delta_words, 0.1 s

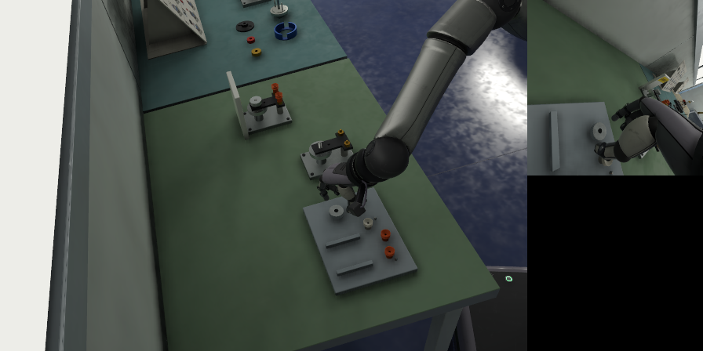R 36 760 591, 1 100 0, -75 1 66, 28, tips 12 11 104, 13 67 106, 6 37 62, -8 34 55. Base. Camera 817, -11 74 66, 99 15 0

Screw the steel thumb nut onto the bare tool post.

R down 5 tipaway 0 close 1t500500500i500501500m500500500r500500500 B500500500
